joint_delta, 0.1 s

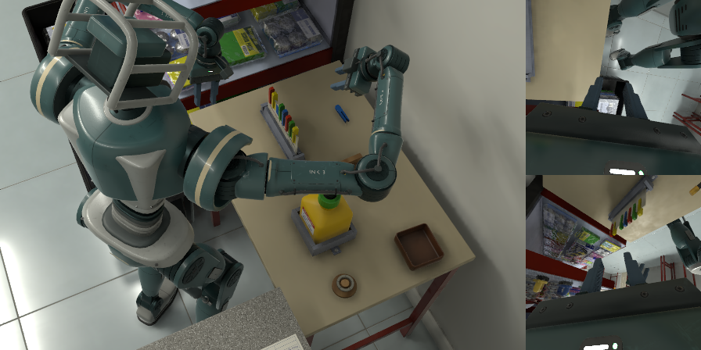R joints 88 63 -81 87 -58 78 92, 504 -268 349, 8 62 -78, -93 -24 -29, 36. L joints 96 25 -106 107 -69 75 -47, 335 46 228, -32 -7 -94, -80 56 23, 36. Torso joints 457. Base. Camera -499 -643 1596, 45 26 -86, 53 -85 1

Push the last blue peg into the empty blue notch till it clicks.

B501502514
